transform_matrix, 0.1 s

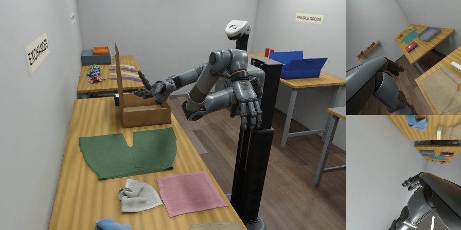R 605 133 497, 63 31 71, 18 84 -52, 96, tips 17 -13 122, 29 106 123, 6 107 125, -18 107 121. L 298 542 470, 1 9 -100, 1 -100 -9, 96, tips 17 13 122, 29 -106 123, 6 -107 125, -18 -107 121. Base. Camera 712 1302 860, -20 -89 -41, -98 22 1
right matrix: 0.753 0.176 0.634 0.605 -0.455 0.835 0.309 0.133 -0.475 -0.521 0.709 0.497; gripper: 0.096; thumb: 0.017 -0.013 0.122; index: 0.029 0.106 0.123; middle: 0.006 0.107 0.125; ring: -0.018 0.107 0.121
left matrix: 1.000 0.012 0.013 0.298 0.011 -0.996 0.088 0.542 0.014 -0.088 -0.996 0.470; gripper: 0.096; thumb: 0.017 0.013 0.122; index: 0.029 -0.106 0.123; middle: 0.006 -0.107 0.125; ring: -0.018 -0.107 0.121
base: 0.000 0.000 0.000

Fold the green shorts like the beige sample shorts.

right matrix: 0.430 0.183 0.884 0.642 -0.263 0.962 -0.072 0.070 -0.864 -0.201 0.462 0.458
